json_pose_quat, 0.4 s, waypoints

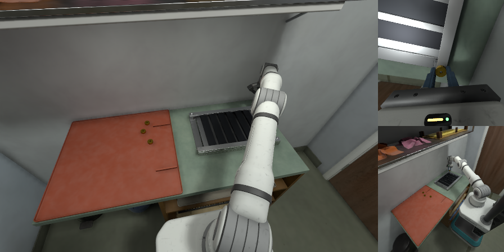R 696 -411 870, 0 -1 -100, 97 26 0, 25. Base. Camera 2 135 1519, 67 -13 -73, -19 -98 0
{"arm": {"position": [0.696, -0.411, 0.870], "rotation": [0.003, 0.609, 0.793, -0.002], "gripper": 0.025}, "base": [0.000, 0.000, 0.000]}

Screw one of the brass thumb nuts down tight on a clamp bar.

{"arm": {"position": [0.697, -0.411, 0.871], "rotation": [0.003, 0.617, 0.787, -0.001], "gripper": 0.036}}
